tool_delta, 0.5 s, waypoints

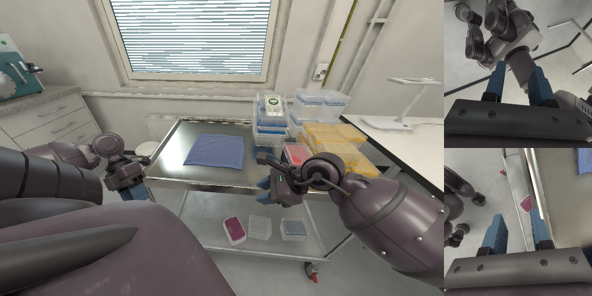R 122 365 272, -54 80 27, 20 -19 96, 36. L -254 387 265, 40 79 -46, 84 -51 -15, 36. Camera 1267, 0 60 80, 100 0 0

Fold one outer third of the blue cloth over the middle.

R535557512501498512500 L538534461509504542500
